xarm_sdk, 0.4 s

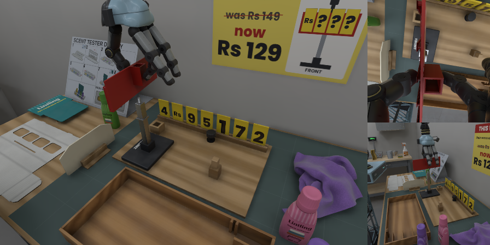R 564 -46 1143, 0 -3 -100, 34 -94 3, 34, tips 0 -30 175, 30 97 176, 0 27 177, -30 108 170. Camera 262 -505 1349, 58 58 -57, 68 -73 -5
arm.set_servo_cartesian([563.5, -45.6, 1143.3, 178.4, 0.3, 20.1])
arm.set_gripper_position(188)
arm.move_thumb(0.0, -29.5, 175.2)
arm.move_index(30.3, 96.6, 175.8)
arm.move_middle(0.0, 27.4, 177.5)
arm.move_ring(-30.3, 108.0, 170.3)

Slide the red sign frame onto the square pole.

arm.set_servo_cartesian([559.7, -27.6, 1129.9, 178.9, 0.2, 12.4])
arm.set_gripper_position(107)
arm.move_thumb(0.0, -10.0, 168.5)
arm.move_index(30.3, 96.3, 176.0)
arm.move_middle(0.0, -3.5, 165.1)
arm.move_ring(-30.3, 108.8, 169.7)
